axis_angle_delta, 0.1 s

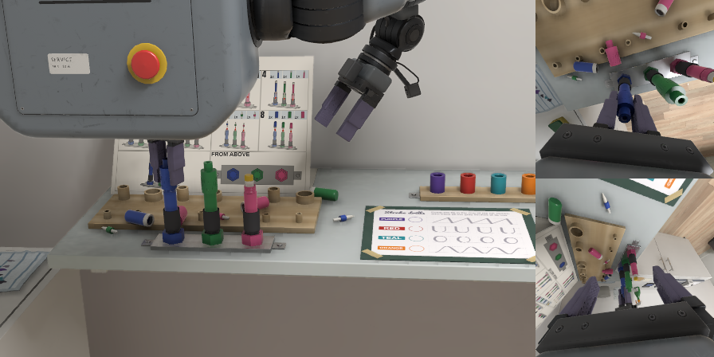R 466 -215 199, -29 54 -79, -88 -48 0, 94. L 359 71 133, 1 0 -100, -42 -91 0, 27. Base. Camera -1018 -364 621, 93 17 -33, 17 -98 -4

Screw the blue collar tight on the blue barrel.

right position: 0.0 0.0 0.0
left position: 0.0 0.1 -0.1; rotation: 0.02 0.01 -1.00 26.5; gripper: 1.9
base: 0.0 0.0 0.0
